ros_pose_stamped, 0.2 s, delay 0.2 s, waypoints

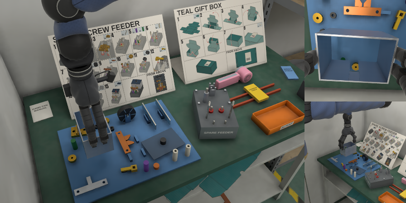R 774 -48 144, 0 0 -100, -94 34 0, 118, tips 0 -70 177, 15 70 179, -15 70 179. Base. Camera 268 198 734, 52 -51 -69, -69 -72 0
pose: {position: {x: 0.7735, y: -0.0479, z: 0.1441}, orientation: {x: -0.573, y: 0.819, z: -0.002, w: 0.002}}
gripper: {position: 0.1180}
thumb: {thumb_x: 0.0000, thumb_y: -0.0702, thumb_z: 0.1772}
index: {index_x: 0.0152, index_y: 0.0703, index_z: 0.1787}
middle: {middle_x: -0.0152, middle_y: 0.0702, middle_z: 0.1787}
base: {forward: 0.0000, left: 0.0000, turn_left: 0.000}

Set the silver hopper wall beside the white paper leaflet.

pose: {position: {x: 0.7746, y: -0.0608, z: 0.1921}, orientation: {x: -0.608, y: 0.794, z: -0.001, w: -0.003}}
gripper: {position: 0.1030}
thumb: {thumb_x: 0.0000, thumb_y: -0.0573, thumb_z: 0.1780}
index: {index_x: 0.0152, index_y: 0.0598, index_z: 0.1798}
middle: {middle_x: -0.0152, middle_y: 0.0596, middle_z: 0.1797}
base: {forward: -0.0001, left: 0.0001, turn_left: 0.000}
